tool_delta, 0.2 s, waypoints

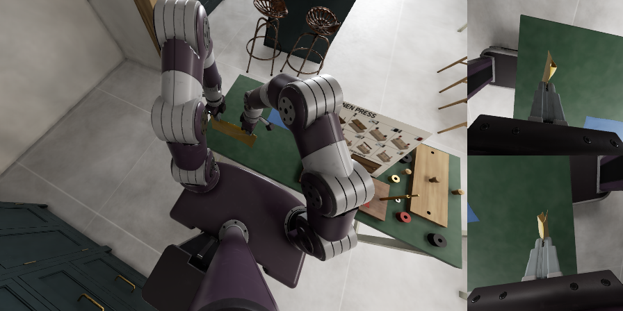R 78 657 374, 1 100 0, -45 0 -89, 2. L -78 656 453, 0 100 0, 45 0 89, 2. Base. Camera 855, 0 93 36, 100 0 0

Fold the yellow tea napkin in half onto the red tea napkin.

R502500500500500500498 L498500499500500500498 B499450499
